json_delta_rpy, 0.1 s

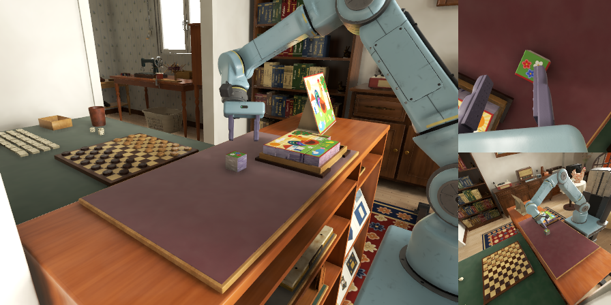R 546 56 100, -30 43 -85, 80 60 1, 52. Base. Camera 125 609 309, 58 -74 -34, -78 -62 0

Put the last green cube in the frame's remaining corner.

{"arm": {"position": {"x": -1.9, "y": 2.9, "z": -0.3}, "rotation": {"roll": -3.5, "pitch": -3.8, "yaw": 8.9}}}
